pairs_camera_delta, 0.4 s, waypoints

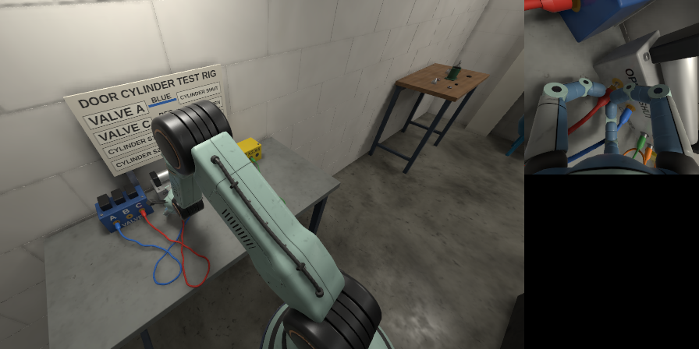R -362 100 862, -54 4 84, 42 -85 31, 14, tips 0 -18 134, 5 3 126, -18 9 133. Base. Camera 704, 0 -73 -68

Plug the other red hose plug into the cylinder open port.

position x=+1 y=+1 z=+0 rotation rx=+1.0 ry=-0.3 rz=+1.1 grip=+6 thumb thumb_x=+0 thumb_y=+0 thumb_z=-1 index index_x=+10 index_y=+6 index_z=+7 middle middle_x=+2 middle_y=+0 middle_z=-1 | base forward=+0 left=+0 turn_left=+0.0
